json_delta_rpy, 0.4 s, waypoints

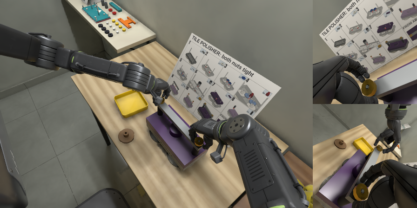R 498 -97 170, 0 0 -100, 2 100 0, 36, tips 12 15 104, 20 63 105, 5 64 106, -8 34 54, -18 33 50. L 505 115 170, 1 0 -100, -98 -22 -1, 37, tips 13 -15 105, 20 -64 105, 6 -64 106, -8 -34 55, -18 -33 50. Base. Camera 213 -239 724, 38 49 -79, 80 -60 0

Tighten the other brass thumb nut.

{"right": {"position": {"x": 0.6, "y": -0.1, "z": -1.0}, "rotation": {"roll": -0.1, "pitch": -0.2, "yaw": 0.2}, "grip": 0.32, "thumb": {"thumb_x": 0.0, "thumb_y": 5.0, "thumb_z": 0.0}, "index": {"index_x": 0.0, "index_y": -5.0, "index_z": 0.0}, "middle": {"middle_x": 0.0, "middle_y": -6.0, "middle_z": 0.0}, "ring": {"ring_x": 0.0, "ring_y": 0.1, "ring_z": 1.1}, "little": {"little_x": 0.4, "little_y": 0.1, "little_z": -0.6}}, "left": {"position": {"x": 0.6, "y": 0.0, "z": -1.9}, "rotation": {"roll": 0.3, "pitch": -0.1, "yaw": -0.4}, "grip": 0.31, "thumb": {"thumb_x": 0.0, "thumb_y": -6.0, "thumb_z": 0.0}, "index": {"index_x": 0.0, "index_y": 5.0, "index_z": 0.0}, "middle": {"middle_x": 0.0, "middle_y": 6.0, "middle_z": 0.0}, "ring": {"ring_x": 0.0, "ring_y": 0.0, "ring_z": 0.4}, "little": {"little_x": 0.5, "little_y": -0.4, "little_z": -0.5}}, "base": {"forward": -0.2, "left": 0.0, "turn_left": 0.0}}
